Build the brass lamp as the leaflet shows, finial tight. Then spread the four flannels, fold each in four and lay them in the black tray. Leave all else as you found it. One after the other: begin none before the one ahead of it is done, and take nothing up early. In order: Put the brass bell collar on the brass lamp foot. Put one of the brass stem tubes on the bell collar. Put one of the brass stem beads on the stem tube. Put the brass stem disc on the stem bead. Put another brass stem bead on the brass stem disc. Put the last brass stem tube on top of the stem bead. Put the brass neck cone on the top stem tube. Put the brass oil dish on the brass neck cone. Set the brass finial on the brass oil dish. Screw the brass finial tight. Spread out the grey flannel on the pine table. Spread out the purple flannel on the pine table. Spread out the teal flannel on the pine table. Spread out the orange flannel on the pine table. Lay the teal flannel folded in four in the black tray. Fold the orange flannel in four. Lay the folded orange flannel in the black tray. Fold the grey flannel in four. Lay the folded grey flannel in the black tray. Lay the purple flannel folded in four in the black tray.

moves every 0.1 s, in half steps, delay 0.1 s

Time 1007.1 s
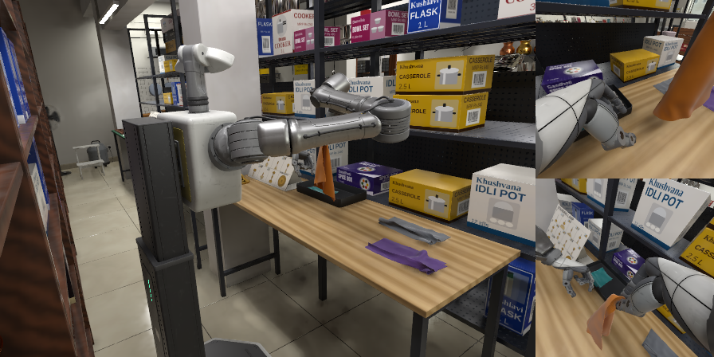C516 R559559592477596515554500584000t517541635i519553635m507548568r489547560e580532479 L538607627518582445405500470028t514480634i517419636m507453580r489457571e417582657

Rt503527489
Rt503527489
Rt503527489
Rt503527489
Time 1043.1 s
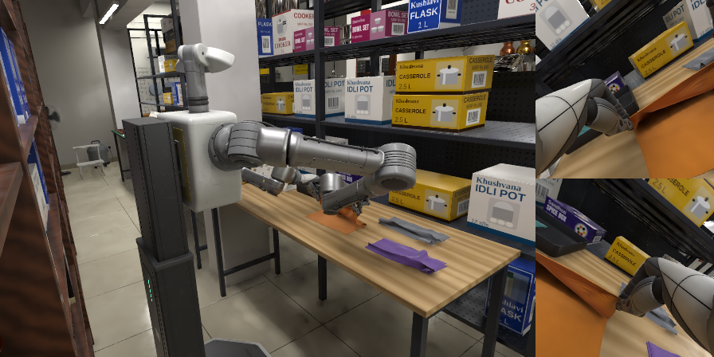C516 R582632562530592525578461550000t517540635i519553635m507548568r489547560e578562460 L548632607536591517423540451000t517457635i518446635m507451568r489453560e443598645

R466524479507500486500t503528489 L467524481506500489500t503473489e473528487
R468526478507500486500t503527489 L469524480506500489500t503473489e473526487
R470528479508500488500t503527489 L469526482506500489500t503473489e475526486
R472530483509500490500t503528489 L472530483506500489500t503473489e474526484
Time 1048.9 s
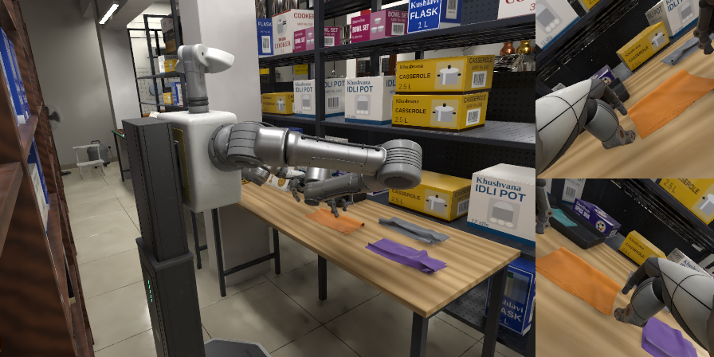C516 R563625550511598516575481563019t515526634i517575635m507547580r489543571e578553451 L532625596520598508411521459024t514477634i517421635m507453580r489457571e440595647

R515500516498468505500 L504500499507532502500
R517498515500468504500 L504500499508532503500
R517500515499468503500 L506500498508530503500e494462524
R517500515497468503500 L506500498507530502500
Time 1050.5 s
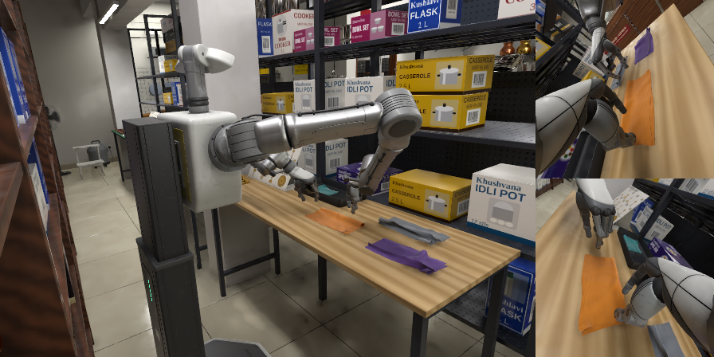C516 R577628565488599506490492599019t515526634i517575635m507547580r489543571e579524472 L538628595520597512416511553026t514479634i517420635m507453580r489457571e442564660

R514500518497470503500e493488576 L506502498506530504500
R507504519496472501500e493498574 L510504494507528502500
R501510523496474501500e494516567 L514510486507526502500
R490520534496480501500e498540555 L521518477506520500500
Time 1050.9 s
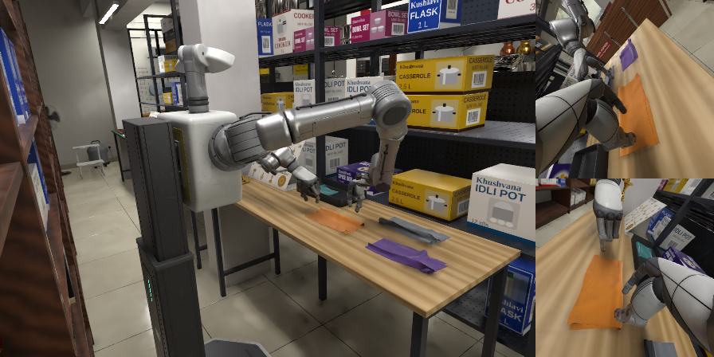C516 R579629570486599501468494595019t515526634i517575635m507547580r489543571e577523487 L540629594522597513430506571026t514479634i517420635m507453580r489457571e449555660

R479528540496484501500e498552550 L529526465507514497500
R474532543496486501500 L531532460507512495500
R471532546498488501500e490544556 L533532459504512494500
R469532547498488501500e488552556 L533532459504512494500
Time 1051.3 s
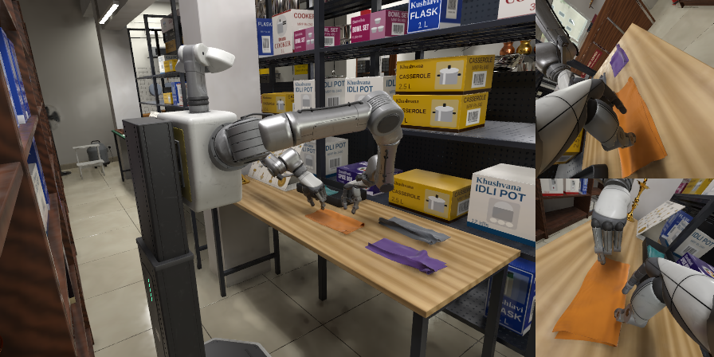C516 R575636579484599496457497590019t515526634i517575635m507547580r489543571e576532498 L547636587525596515438504579026t514479634i517420635m507453580r489457571e459561655

R472530543498490501500e485550555 L532532462507512495500
R477526535498492501500e488546541 L526526468507510495500
R484516524498494501500e491540527 L518516476503506497500
R489508511500496500500 L507508484
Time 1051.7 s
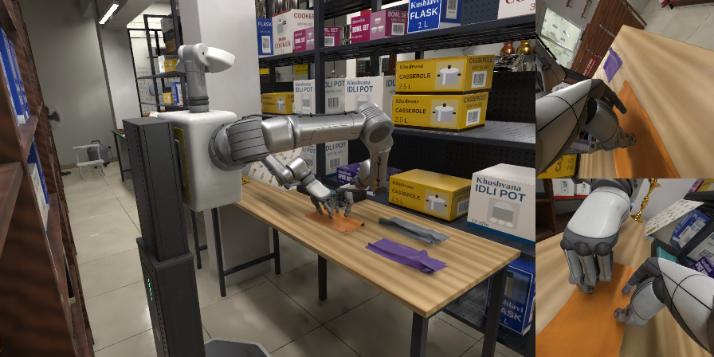C516 R570642587484598493450498587019t515526634i517575635m507547580r489543571e574540506 L554642580529594517445502584026t514479634i517420635m507453580r489457571e467566650

hold
hold
hold
hold
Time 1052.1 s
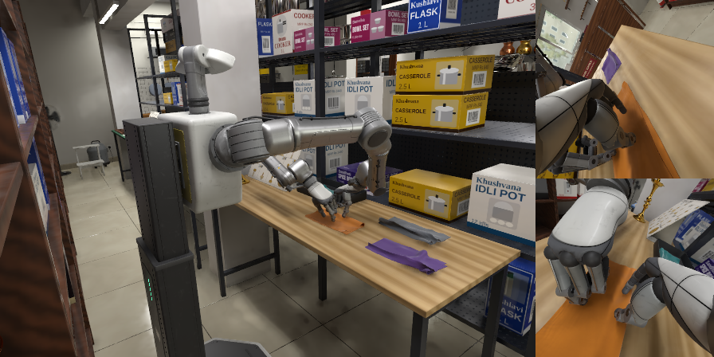C516 R569643588484598493449498586019t515526634i517575635m507547580r489543571e574541506 L554643579530594516446503584026t514479634i517420635m507453580r489457571e467567650

hold
R501498497
R501498497
hold
hold
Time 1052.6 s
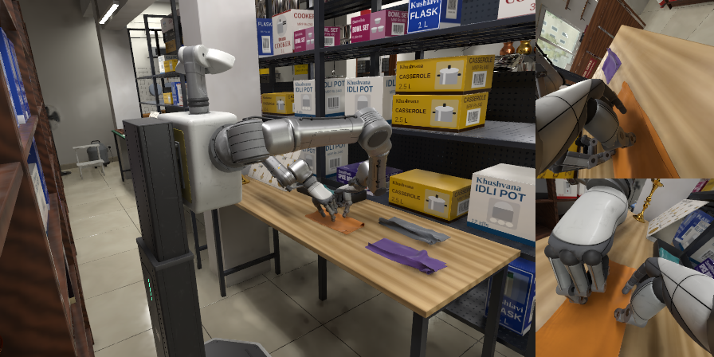C516 R570643588484598493449498586019t515526634i517575635m507547580r489543571e574541506 L554643579530594516446503584026t514479634i517420635m507453580r489457571e467567650

R497500499 L499502498
R497504499 L499504498
R499508498 L497508499
R499510498 L497510499
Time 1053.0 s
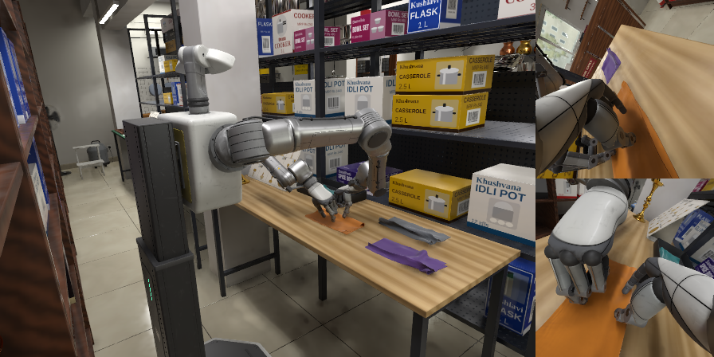C516 R570644588484598493449498586019t515526634i517575635m507547580r489543571e574542506 L555644579530594516445503584026t514479634i517420635m507453580r489457571e467568649

R497510499 L497512499
R497510499 L497512499499500498500
R497508499 L499508498
R497506499 L499506498
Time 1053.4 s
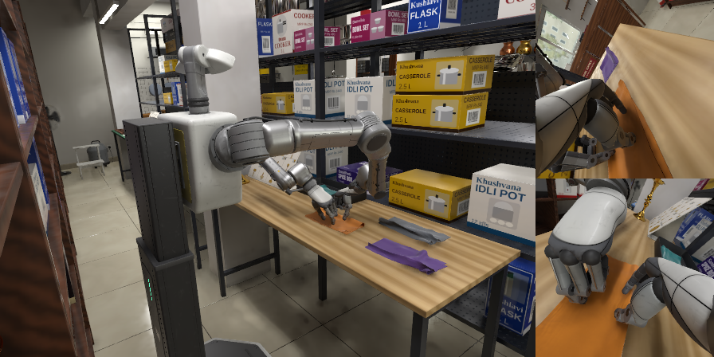C516 R570646589484598493449498586019t515526634i517575635m507547580r489543571e573544507 L555646579530594516446503584027t514479634i517420635m507453580r489457571e467570649

hold
hold
Ri499501500
R499504496t500502500i499498500 L497504503t501496500i500503500
R502504493t501504500i500496500 L496504506t501495500i500504500
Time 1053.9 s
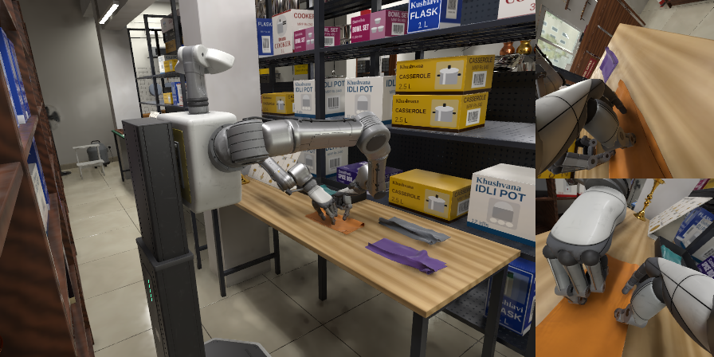C516 R570646588484598493449498586019t515526634i516575635m507547580r489543571e573544507 L555647579530594516446503584027t514480634i517420635m507453580r489457571e467570649

R503504490i500496500 L494504507t501495500
R501504491i500495500 L494504507i500504500
R501504491t500502501i500495500 L494504507t500497500i499504500
R502504488i500495500 L494504507t500497500i499504500
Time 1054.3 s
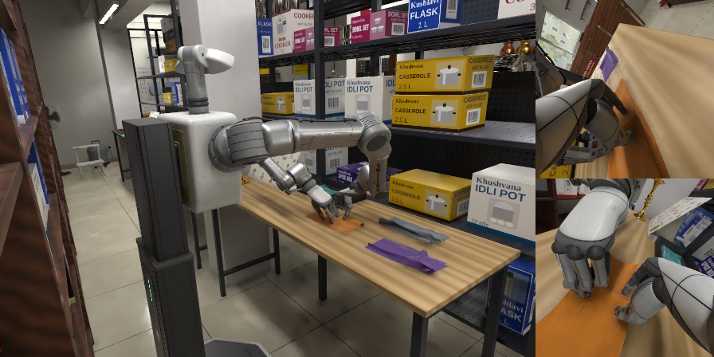C516 R570646587484598493449498586013t515531633i516572636m507547580r489543571e574544506 L554647580531594516446503584019t515474634i517424635m507453580r489457571e466570650

R502504488t500502501i500494500 L494504507i499504500
R502504488t500503501i500494500 L494504507t500498501i500505500
Rt501503500i501493499 L494504507t500499501i500505500
R501504491t501504500i501492499 L494504507t500499501i501505500
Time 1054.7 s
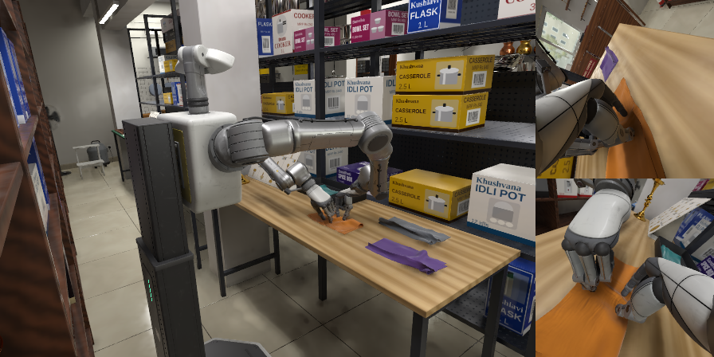C516 R571646586484598493449498586006t516535634i516569636m507547580r489543571e574544505 L553646582531594516446503584011t516468634i516428636m507453580r489457571e465569650

R499504492t501504500i501492499 L496506506t500498501i501505500
R498504494 L497506508t500499501i501506500
R498504494t501504500i500499499 L497506508t500498501i500506500
R496504495t501505500 L498506505t500498501i500506500
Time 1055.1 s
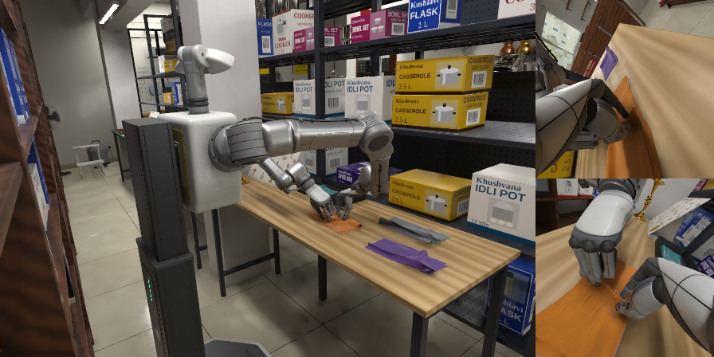C516 R571646585484598493449498586000t517539634i517564636m507547580r489543571e575544504 L553646583531594516446503584004t516463634i517433636m507453580r489457571e464569651

Rt501505500 Lt501497500i501508499
Rt501505500 Lt500496500i501509499
Rt501505500 Lt501495500i501503499
Rt501506500i500499500 Li500501499
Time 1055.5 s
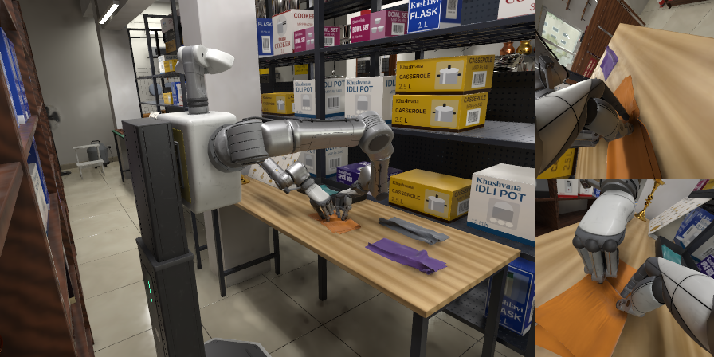C516 R571646585484598493449498586000t517543635i517565636m507547580r489543571e575544504 L553646583531594516446503584000t517461635i517439636m507453580r489457571e464568651

Rt501506500 Lt501494500
Rt501508497i501492498m500500499 Lt501494500
Rt502519492i503481493m500500497r500501497 L500508500t501493499
Rt503528486i505471488m500500496r500500497 Lt502491499
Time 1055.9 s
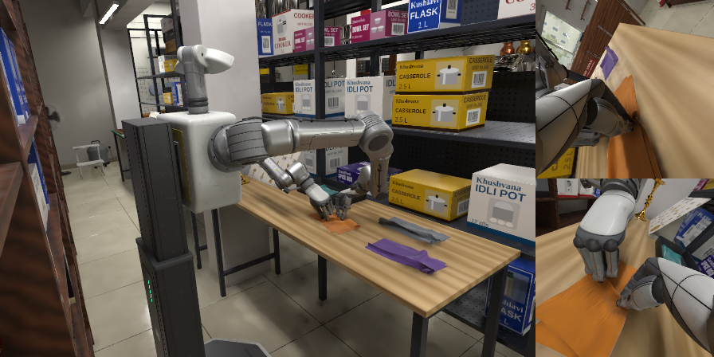C516 R570646585484598493449498586000t518547635i517565636m507547580r489543571e575544504 L552646584531594516446503584000t517458636i517438635m507453580r489457571e464568651

Rt503528486i505472487r500500497 Lt502485495i502511497m500500498r500500499
Rt503528487m500500497r500500497 Lt503476490i504521492m500500496r500500497
Rt503528487m500500497r500500497 Lt504468485i506529487
Rt503528487m500500497r500500497 L499508498t504469485m500500497r500500497
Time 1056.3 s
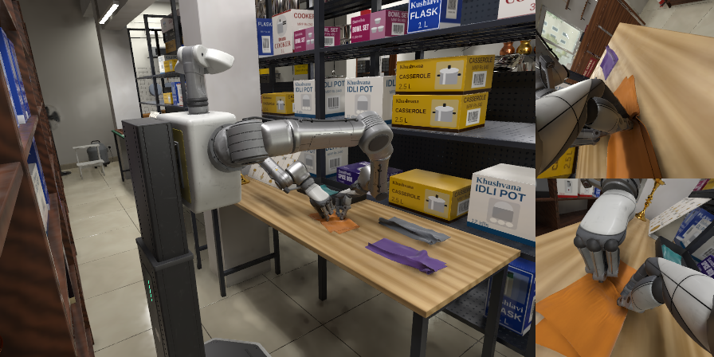C516 R570646585484598493449498586000t518548634i518564635m507547576r489544567e575544504 L553646584531594516446503584000t517455635i519440636m507453578r489457569e464568651

Rt503527486m500500497r500501497 Lt504469485i504528486m500500497r500500497
Rt503527486m500500497r500501497 Lt504469485m500500497r500500497
Rt503527486m500500497r500501497 Lt504468486m500500497r500500497
Rt503527487m500500497 Lt504468486m500500497r500499497
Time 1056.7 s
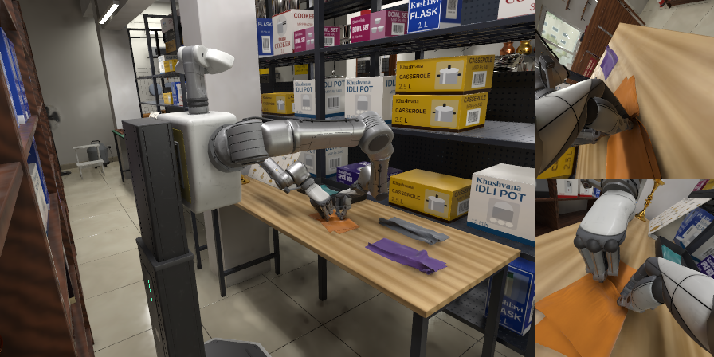C516 R570646585484598493449498586000t518548634i518564635m507547572r489545563e575544504 L553646584531594516446503584000t517456635i517440635m507453574r489456565e464568651

Rt503527487m500500497r500501498 Lt504468486m500500497r500499497
Rt503527487m500501497 L499506498t504469486m500500497r500499497
R499496498t503527487r500502499 L499500498t504469485m500500497r500499498
R499488498t503527487 L501492497t504469485m500499497
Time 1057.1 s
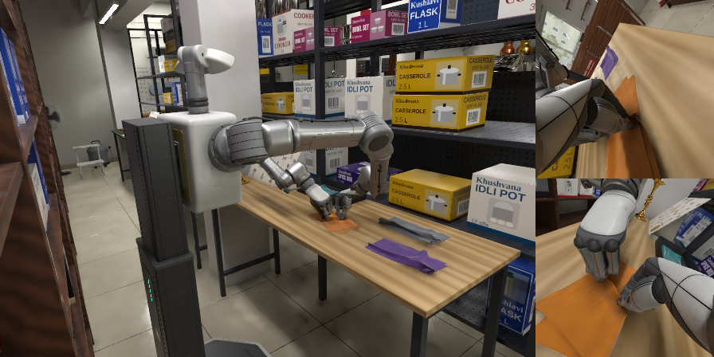C516 R570646585484598493449498586000t518548634i518564635m507548568r489546560e575544504 L553646584530594516446503584000t517456635i518440635m507452571r489455562e464568651

R498480501t503527487 L500482496t504469486r500498499
R499474503t503527487 L500474496t503475490i504521491m500499498
R496474501t503527487 L500472496t502484494i502513495
R494474502499500498500t503527487 L500474496t502484494e513470499
